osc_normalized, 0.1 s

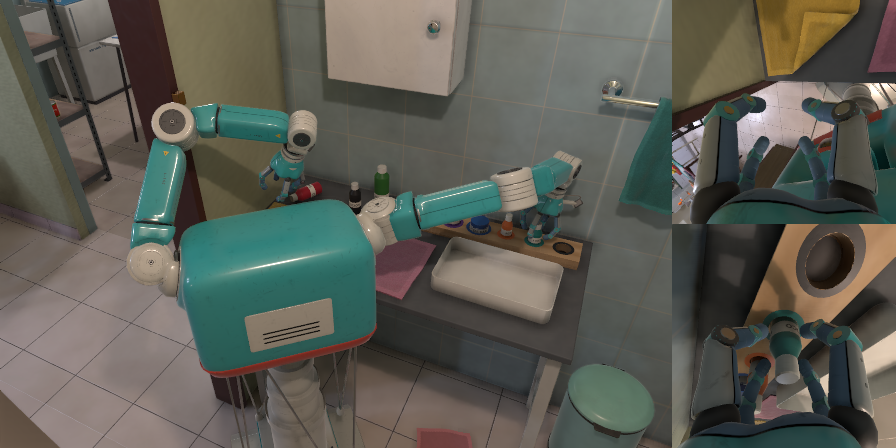R 116 -772 69, 1 20 -98, -54 83 16, 50, tips 0 -31 123, 32 0 123, 0 32 123, -32 0 123. L 268 -57 275, 34 30 -89, 1 -95 -31, 56, tips 0 34 123, 35 0 123, 0 -35 123, -35 0 123. Base. Camera -925 95 1020, 78 -20 -59, -27 -96 -3

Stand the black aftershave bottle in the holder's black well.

[0.028, 0.023, 0.125, -0.001, 0.000, -0.013, 0.21, 0.000, 0.000, 0.000, 0.000, 0.000, 0.000, 0.000, 0.000, 0.000, 0.000, 0.000, 0.000, 0.000, 0.000, 0.000, 0.000, 0.000, 0.000, 0.12, 0.000, 0.000, 0.000, 0.000, 0.000, 0.000, 0.000, 0.000, 0.000, 0.000, 0.000, 0.000, 0.000, 0.000, 0.000]
